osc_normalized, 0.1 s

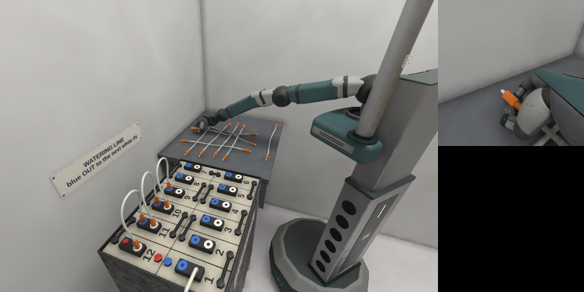R 711 522 840, 6 67 -74, 100 -9 0, 0, tips 18 38 104, 20 49 105, 7 43 70. Base. Camera -408 858 1479, 77 -35 -54, -42 -91 -1

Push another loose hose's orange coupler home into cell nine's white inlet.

[0.001, 0.001, 0.022, 0.000, 0.000, 0.000, 1.00, -0.001, 0.008, 0.001, 0.000, 0.000, 0.000, 0.000, 0.000, 0.000, 0.000, 0.000, 0.000]
